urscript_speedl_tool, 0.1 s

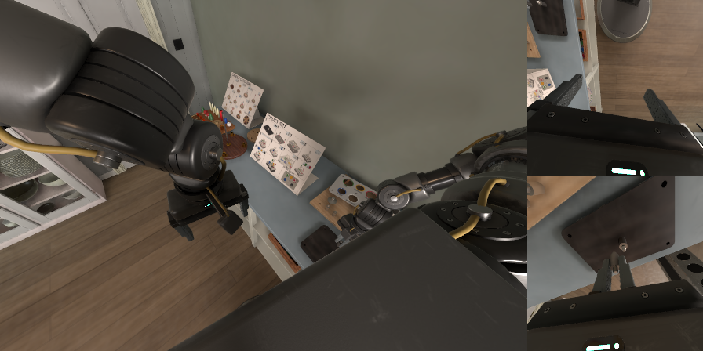R 301 700 250, -20 98 -9, 39 0 -92, 14. L -98 354 171, 0 100 0, -89 0 -45, 110. Base. Camera 815, 0 76 65, 100 0 0

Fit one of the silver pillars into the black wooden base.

speedl(in_tool([-0.078, 0.214, 0.007, 0.03, 0.02, 0.21]), a=5) # right
rq_move(255) # right
speedl(in_tool([0.000, 0.000, 0.000, 0.00, 0.00, 0.00]), a=5) # left
rq_move(0) # left
set_base([0.000, 0.000, 0.00])
